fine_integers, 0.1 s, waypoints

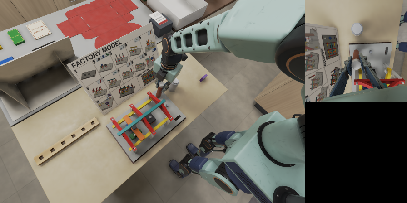R 482 108 129, 1 -1 -100, -97 -24 0, 25. Base. Camera 283 408 741, 24 -32 -92, -63 -77 10
48230,10849,12902,24656,-19395,187,2475,0,0,0

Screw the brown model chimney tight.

48040,11247,12921,14508,-27997,95,1890,-2,9,1
